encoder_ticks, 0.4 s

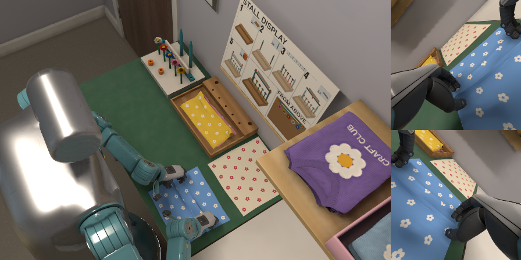R joints 7 54 -45 128 3 -66 63, 353 -237 16, -1 0 -100, 100 2 -1, 30, tips 15 24 124, 21 69 126, 4 70 125. L joints 29 7 -75 104 -12 -95 74, 352 -36 18, -1 0 -100, -100 -2 1, 30, tips 15 -25 124, 21 -69 125, 4 -70 125. Torso joints 314. Base. Camera 96 -558 1399, 28 43 -86, 85 -53 2
2124,2663,1539,3508,2081,1297,2766,30,15,24,124,21,69,126,4,70,125,2380,2123,1198,3237,1908,971,2893,30,15,-25,124,21,-69,125,4,-70,125,314,0,0,2048

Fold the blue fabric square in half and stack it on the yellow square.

2122,2659,1538,3496,2077,1307,2766,30,15,24,125,21,69,126,4,70,125,2376,2123,1197,3222,1905,985,2897,30,15,-25,124,21,-70,125,4,-70,125,314,0,0,2048
